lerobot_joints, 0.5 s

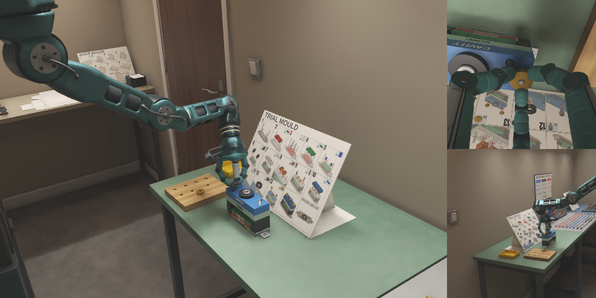R joints -15 48 38 -34 -107 -61, 572 72 117, -1 0 -100, 31 95 -1, 20, tips 0 -18 151, 15 9 151, -17 10 151. Torso joints 831. Base. Camera 17 -977 746, 41 82 -39, 88 -47 -7
{"j1.pos": -15.1, "j2.pos": 47.8, "j3.pos": 37.8, "j4.pos": -34.4, "j5.pos": -107.3, "j6.pos": -61.0, "grip.pos": 13, "thumb_x.pos": 0.0, "thumb_y.pos": -17.7, "thumb_z.pos": 151.0, "index_x.pos": 15.0, "index_y.pos": 8.7, "index_z.pos": 150.9, "middle_x.pos": -17.1, "middle_y.pos": 9.9, "middle_z.pos": 150.9, "t1.pos": 830.6, "forward.pos": 0.0, "left.pos": 0.0, "turn_left.pos": 0.0}

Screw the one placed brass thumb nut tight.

{"j1.pos": -14.2, "j2.pos": 52.4, "j3.pos": 28.5, "j4.pos": -30.5, "j5.pos": -107.3, "j6.pos": -52.0, "grip.pos": 16, "thumb_x.pos": 0.0, "thumb_y.pos": -19.1, "thumb_z.pos": 150.6, "index_x.pos": 16.2, "index_y.pos": 9.1, "index_z.pos": 151.0, "middle_x.pos": -18.5, "middle_y.pos": 11.0, "middle_z.pos": 150.9, "t1.pos": 830.5, "forward.pos": 0.2, "left.pos": 0.0, "turn_left.pos": 0.0}
